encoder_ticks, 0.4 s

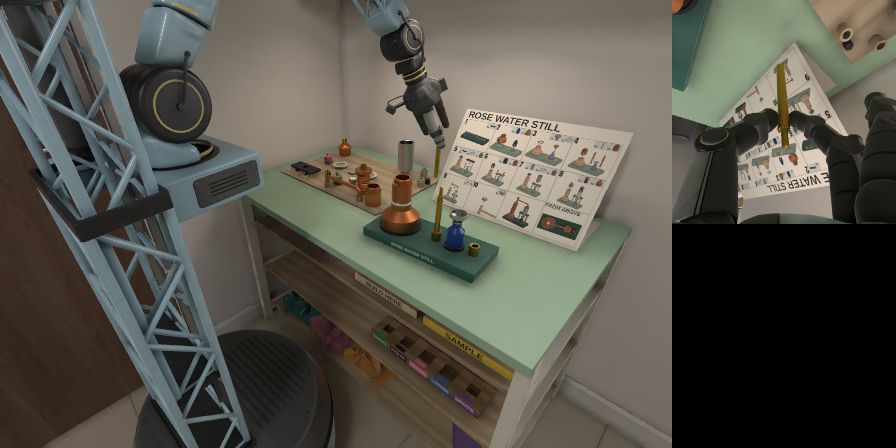R joints -1 30 -21 117 -7 12 -44, 691 -245 969, 30 -30 -91, 81 59 7, 9, tips 0 -18 176, 30 101 174, 0 14 178, -30 96 176. Torso joints 520. Base. Camera -205 -707 1285, 60 61 -52, 68 -73 -5
2038,2393,1808,3382,1963,2186,1551,9,0,-18,176,30,101,174,0,14,178,-30,96,176,520,0,0,2048

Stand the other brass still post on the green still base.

2064,2389,1736,3408,1986,2194,1611,0,0,-12,174,30,100,174,0,5,175,-30,96,176,520,0,0,2048
